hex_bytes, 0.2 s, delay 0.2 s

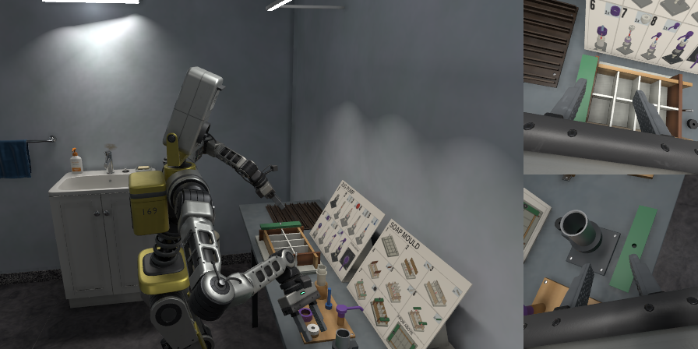R 145 727 906, 43 76 -48, -75 0 -66, 51. L 77 616 1593, 63 77 10, 16 0 -99, 66. Base. Camera 1620, 0 29 96, 100 0 0

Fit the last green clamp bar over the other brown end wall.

85684E8436E080495988D80080080080080080065F800800800
